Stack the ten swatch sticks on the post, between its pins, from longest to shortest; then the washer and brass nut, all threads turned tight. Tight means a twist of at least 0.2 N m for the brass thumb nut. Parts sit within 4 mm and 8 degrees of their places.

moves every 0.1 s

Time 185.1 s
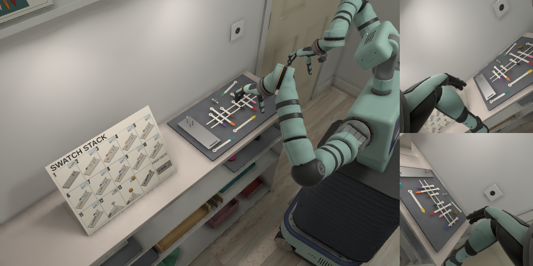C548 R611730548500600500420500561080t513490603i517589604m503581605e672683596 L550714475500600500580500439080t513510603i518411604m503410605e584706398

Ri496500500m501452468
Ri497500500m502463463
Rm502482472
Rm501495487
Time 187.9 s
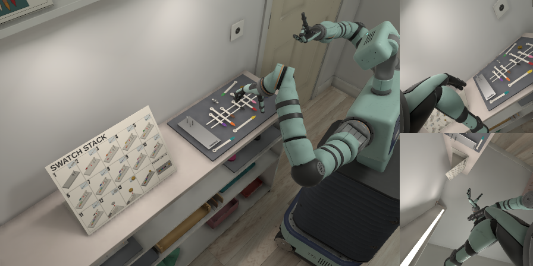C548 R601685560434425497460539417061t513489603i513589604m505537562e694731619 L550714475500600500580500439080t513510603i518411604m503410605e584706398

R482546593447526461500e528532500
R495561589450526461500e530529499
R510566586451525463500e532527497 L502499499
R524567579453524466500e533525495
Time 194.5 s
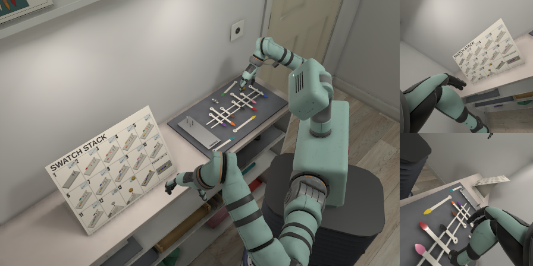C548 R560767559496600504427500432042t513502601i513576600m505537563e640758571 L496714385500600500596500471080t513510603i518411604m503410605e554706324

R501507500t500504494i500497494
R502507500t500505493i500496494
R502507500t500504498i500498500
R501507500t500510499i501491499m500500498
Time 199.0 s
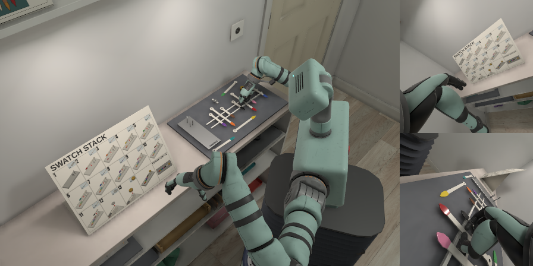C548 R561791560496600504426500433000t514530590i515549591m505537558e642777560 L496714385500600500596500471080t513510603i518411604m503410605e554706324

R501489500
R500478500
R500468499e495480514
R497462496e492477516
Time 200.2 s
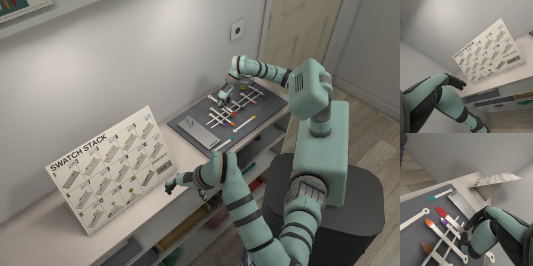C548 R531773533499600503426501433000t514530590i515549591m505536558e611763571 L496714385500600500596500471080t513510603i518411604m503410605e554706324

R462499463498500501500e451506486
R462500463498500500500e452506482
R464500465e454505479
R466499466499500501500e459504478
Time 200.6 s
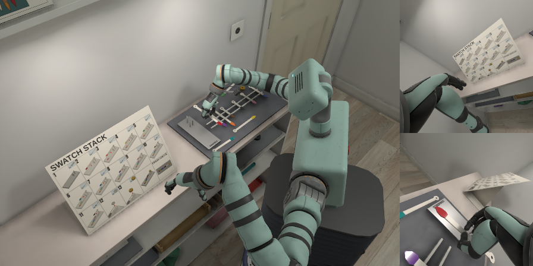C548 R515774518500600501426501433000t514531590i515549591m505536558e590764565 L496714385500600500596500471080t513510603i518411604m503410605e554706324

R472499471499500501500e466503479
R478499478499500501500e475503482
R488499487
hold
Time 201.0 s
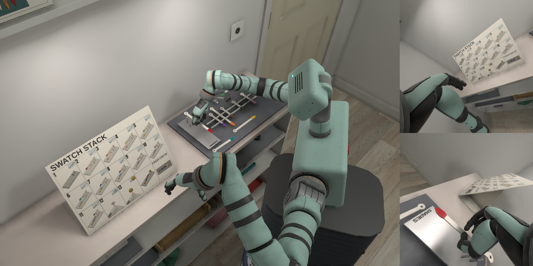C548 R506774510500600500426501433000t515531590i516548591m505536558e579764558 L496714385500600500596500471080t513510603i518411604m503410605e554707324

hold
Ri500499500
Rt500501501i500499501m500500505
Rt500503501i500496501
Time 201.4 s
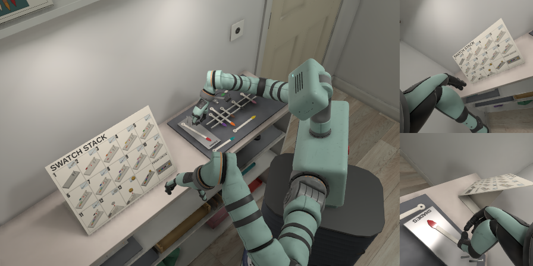C548 R506774510500600500426500433000t515532590i516548591m505536560e579765558 L496714385500600500596500471080t513510603i518411604m503410605e554707324

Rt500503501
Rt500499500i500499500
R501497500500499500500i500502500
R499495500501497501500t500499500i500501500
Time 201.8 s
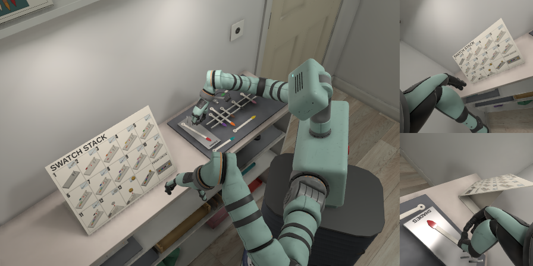C548 R506774510500600500427500432000t515532590i516546592m505536562e578765558 L496714385500600500596500471080t513510603i518411604m503410605e554707324

R498501500501495502500t500496500i499504500
R497511500502493502500t500499500i500501500
R497517500502492502500t500495500i499505500
R497517500502493502500t500496500
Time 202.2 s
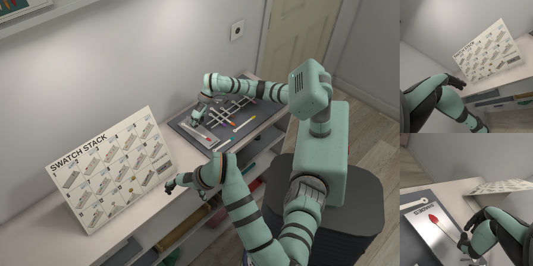C548 R504779510497600503434500424001t515529591i515550592m505536563e578767556 L496714385500600500596500471080t513510603i518411604m503410605e554707324

R498511500501495502500
R500503500i500502500
hold
hold
hold
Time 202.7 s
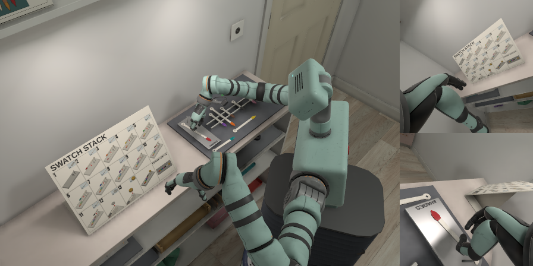C548 R504781510495600503437500422005t514527591i515552592m505536563e578769555 L496714385500600500596500471080t513510603i518411604m503410605e554707324

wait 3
R501499501
hold
hold
R502508500
R502517499
R501519499
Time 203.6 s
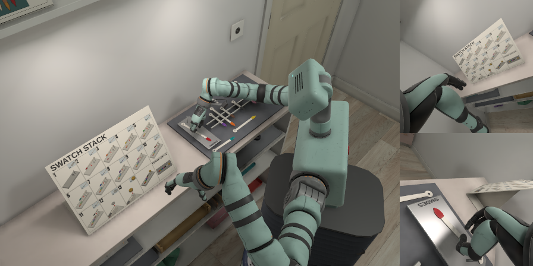C548 R504785510495600503437500422005t514527591i515552592m505536563e580772554 L496714385500600500596500471080t513510603i518411604m503410605e554707324

R501515500e503512493
R502508501e502508495
hold
R501499500
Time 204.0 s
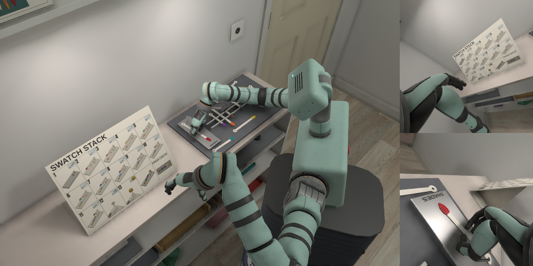C548 R504790510495600503437500423005t514527591i515552592m505536563e581775552 L496714385500600500596500471080t513510603i518411604m503410605e554707324

Rt500504500i500497500
Rt500506500i500495500
hold
Ri500495500
Rt500500499i500499499
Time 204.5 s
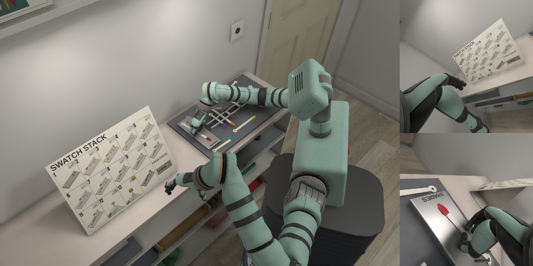C548 R504790510495600503437500422000t514530591i515549592m505536563e581775552 L496714385500600500596500471080t513510603i518411604m503410605e554707324

Ri501498498m500500498
Rt501501498m500500497
Rt501502499i501497499
Ri500498500m500500497
hold
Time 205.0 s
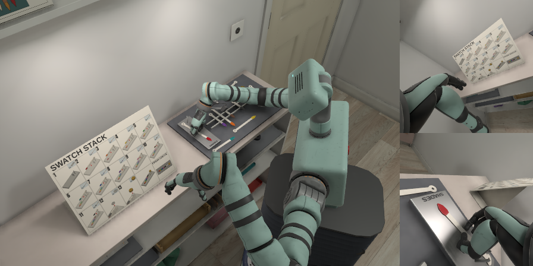C548 R504790510495600503437500422000t515530590i516548591m505537559e581775552 L496714385500600500596500471080t513510603i518411604m503410605e554707324

hold
R501490500
R501479500
R501470500
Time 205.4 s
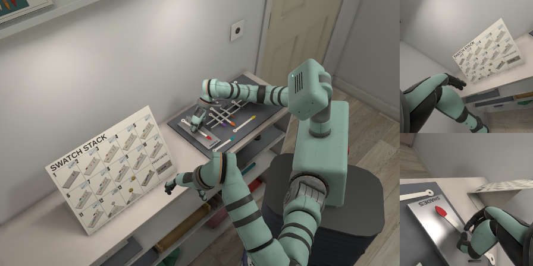C548 R504784510495600503437500423000t515530590i515548592m505537558e580772554 L496714385500600500596500471080t513510603i518411604m503410605e554707324

R502466501
R503471501500502499500
R504479501499505498500
R506489501497509498500e501497503
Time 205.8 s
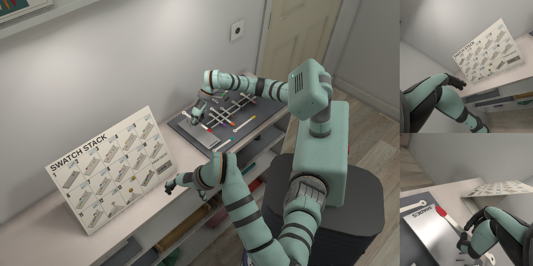C548 R505773510497600503433500426000t515530590i515548592m505537558e577764557 L496714385500600500596500471080t513510603i518411604m503410605e554707324

R507498502497511497500e505503502
R506501502498508498500
R503499500499503499500
hold
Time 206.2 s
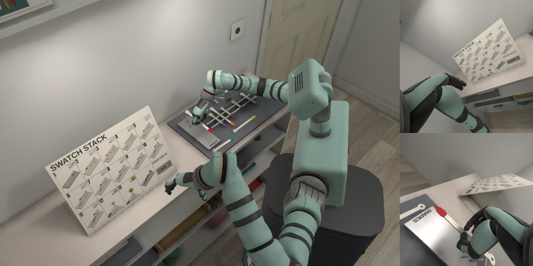C548 R507774511500600500426500433000t515530590i515548592m505537558e579765558 L496714385500600500596500471080t513510603i518411604m503410605e554707324

hold
hold
R500503501498500499500
R500506501497500497500
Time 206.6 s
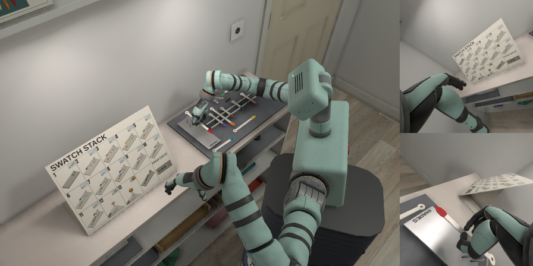C548 R506775511502600498426500433000t515530590i515548592m505537558e579765558 L496714385500600500596500471080t513510603i518411604m503410605e554707324

R500506500497500497500
R500504500
R501503500499501500500
R501502500
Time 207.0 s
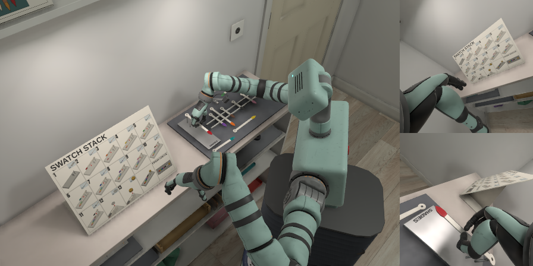C548 R506778511504600496425500433000t515530590i515548592m505537558e579766557 L496714385500600500596500471080t513510603i518411604m503410605e554707324

R501503500500500500500
R501503500
R501503500
R501504501
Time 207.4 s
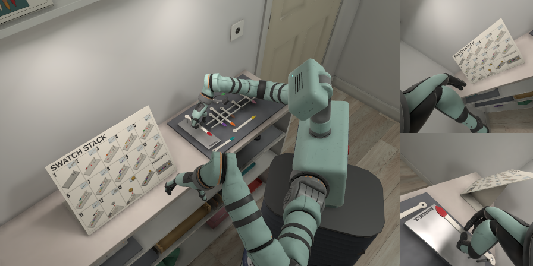C548 R506780510504600496426500433000t515530590i515548592m505537558e579768557 L496714385500600500596500471080t513510603i518411604m503410605e554707324

Ri500497498m500500499
hold
hold
hold
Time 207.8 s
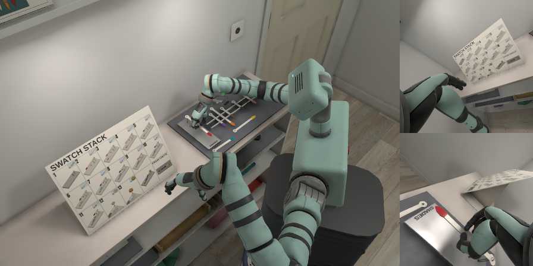C548 R506780511504600496426500433000t515530591i515548591m505537557e580768557 L496714385500600500596500471080t513510603i518411604m503410605e554707324

hold
R502508500
R502517500
R501520500
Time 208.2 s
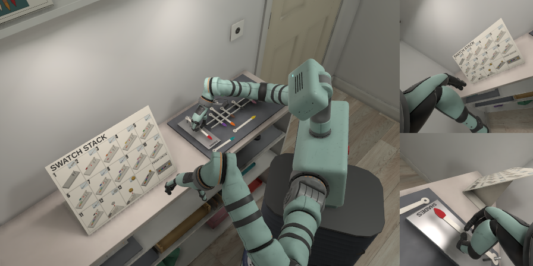C548 R506785511504600496426500433000t515530591i515548591m505537557e581770556 L496714385500600500596500471080t513510603i518411604m503410605e554707324

R501518500i500498499
R501510500t500501500i500499500
Rt500499500i500501500
Rt500498500i500502500
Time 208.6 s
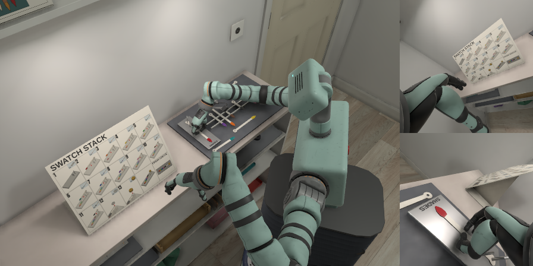C548 R506790510504600496426500433001t515529591i515548591m505537557e583773555 L496714385500600500596500471080t513510603i518411604m503410605e554707324

Rt500497500i500503500
Ri500503500m500500502
Rm500500503
Rm500500504
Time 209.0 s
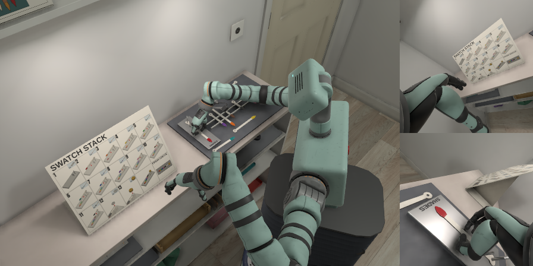C548 R506790510504600496426500433004t515527591i515551591m505536559e583773555 L496714385500600500596500471080t513510603i518411604m503410605e554707324

Rm500500503
Rm500500502
hold
Rm500500501
hold
R502497501
R505485503502500502500e499496502
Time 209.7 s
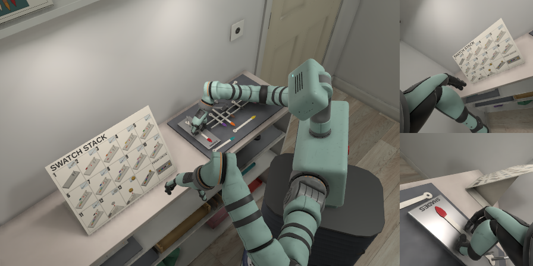C548 R506789511504600496426500433005t515526591i515552591m505536562e583773555 L496714385500600500596500471080t513510603i518411604m503410605e554707324

R510474508504500504500
R527479522504499504500
R543489536503499503500
R550494542502499502500e554496525
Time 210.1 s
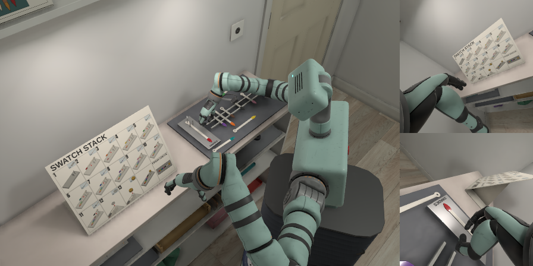C548 R517781520498600502426500433005t515526591i515552591m505536562e593769563 L496714384500600500596500471080t513510603i518411604m503410605e554707324

R548498541502499501500e555497519
R538502533502499501500e546498512
R527505523e533500505
R514504512
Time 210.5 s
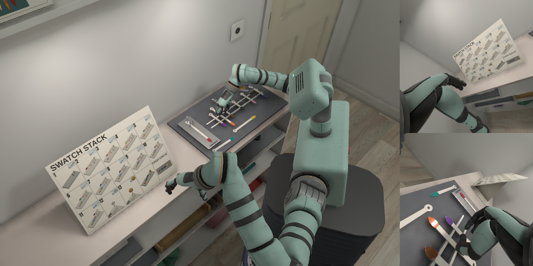C548 R534782534495600504427499432005t515526591i515552591m505536562e614769568 L497714385500600500596500471080t513510603i518411604m503410605e554707324

R505501504
hold
hold
hold
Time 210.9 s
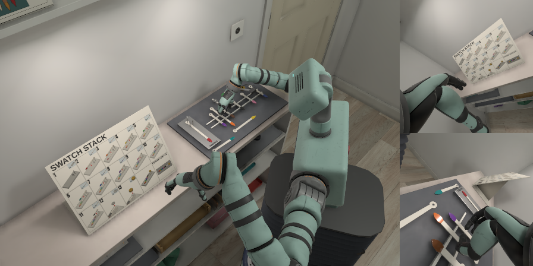C548 R535783535496600504427500432005t515526591i515552591m505536562e616769568 L496714385500600500596500471080t513510603i518411604m503410605e554706324

R500508500
R500518501
R500520501
R501516500501501500500
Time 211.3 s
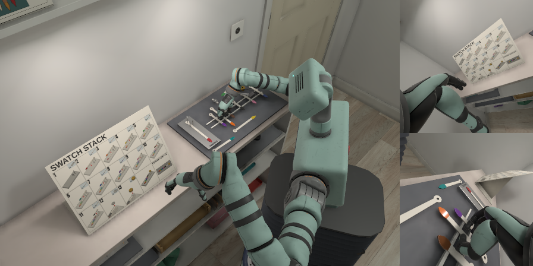C548 R534790535496600504426500432005t515526591i515552591m505536562e617773566 L496714385500600500596500471080t513510603i518411604m503410605e554706324

R501508500
hold
Ri499501501
Rt500503500i500498501
Rt500505500i500496501
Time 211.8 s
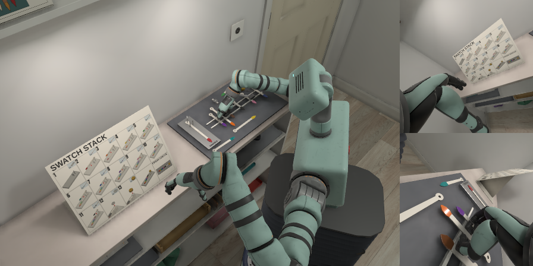C548 R534791535496600505426500433004t515527591i515551591m505536562e617774565 L496714385500600500596500471080t513510603i518411604m503410605e554706324

hold
Rt500504500i501495500
Rt499498500i500497500
Rt500500499i500498499m500500499
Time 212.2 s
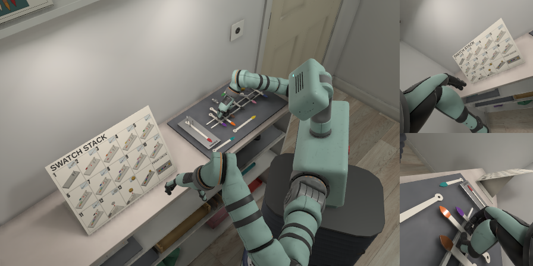C548 R534791535496600505426500433000t515530591i515549592m505536562e617774566 L496714384500600500596500471080t513510603i518411604m503410605e554706324

Rm500500498
Rt500503499i500498499m500500497
hold
Rm500500498
Rm500500498
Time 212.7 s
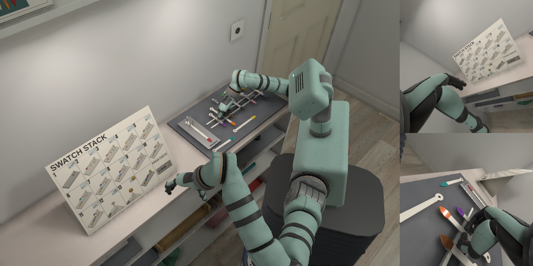C548 R534791535496600505426500433000t515530590i515549592m506536559e617774565 L496714385500600500596500471080t513510603i518411604m503410605e554706324

R501498501
R501490501e496497502
R501478500e493490506
R500467499e489481511
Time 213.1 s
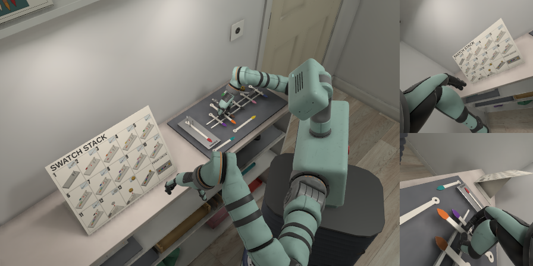C548 R534785535496600505426500433000t514530591i515549592m506536558e616772567 L496714385500600500596500471080t513510603i518411604m503410605e554706324

R496462496
R485468486499500499500
R473478476498500499500
R465489470498500499500e452498489
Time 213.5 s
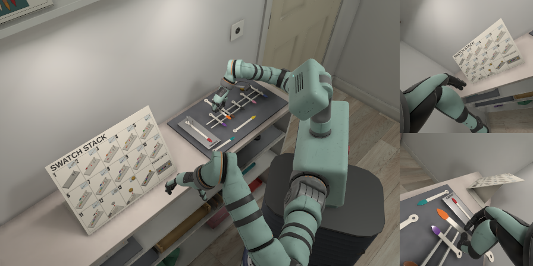C548 R525774528498600504426501433000t514530591i515549592m506536558e604762570 L496714385500600500596500471080t513510603i518411604m503410605e554706324

R462497467498500499500e451505481
R464500467498500499500
R467500470498500500500
R473500475498500500500
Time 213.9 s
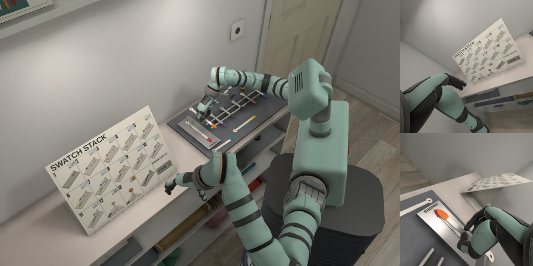C548 R510774515500600501426501433000t514530591i515549592m506536558e584763563 L496714385500600500596500471080t513510603i518411604m503410605e554706324

R480500482
R490499490
R498499497
hold
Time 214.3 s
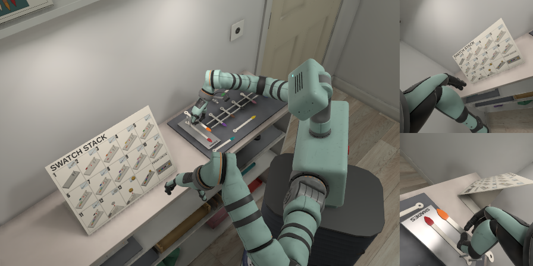C548 R505774511500600500426500433000t514530591i515549592m506536558e578763559 L496714385500600500596500471080t513510603i518411604m503410605e554707324

hold
R501499500
hold
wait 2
R501504501498503498500
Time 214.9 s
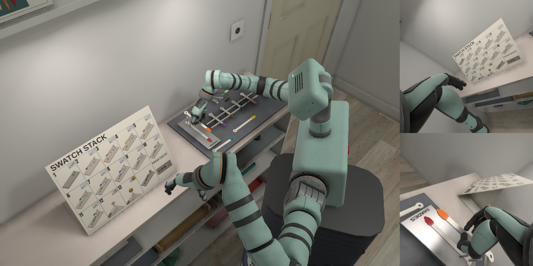C548 R505774511500600500426500433000t514530591i515549592m506536558e579763559 L496714385500600500596500471080t513510603i518411604m503410605e554707324

R501509501496505496500
R501507501
R501504500499501500500
R501503500
